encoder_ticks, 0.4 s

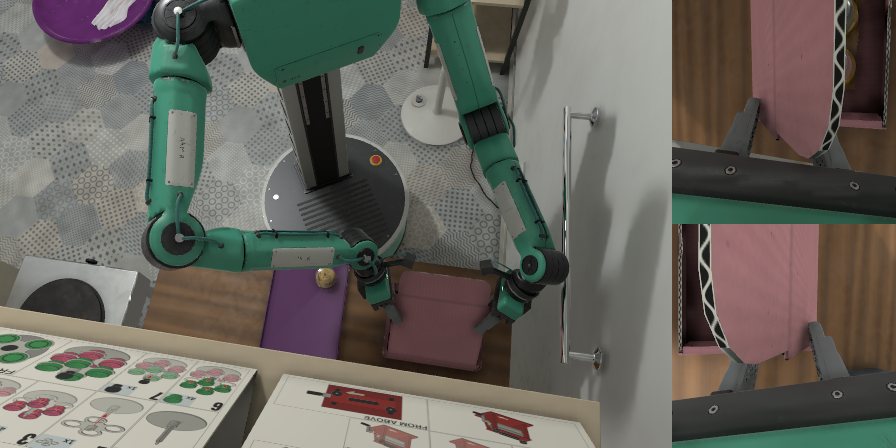R joints 77 25 -115 98 31 -49 -153, 624 -40 149, 55 22 -81, 83 -28 49, 45. L joints 37 9 -15 66 47 -85 55, 718 130 155, 14 -55 -82, -65 57 -50, 44. Torso joints 807. Base. Camera 870 -200 1380, -37 8 -92, 36 93 -6
2925,2332,741,3161,2396,1485,302,45,2464,2146,1878,2804,2584,1081,2678,44,807,0,0,2048

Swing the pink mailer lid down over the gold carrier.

2893,2298,728,3126,2387,1457,318,44,2420,2152,1865,2826,2544,1137,2677,44,807,0,0,2048
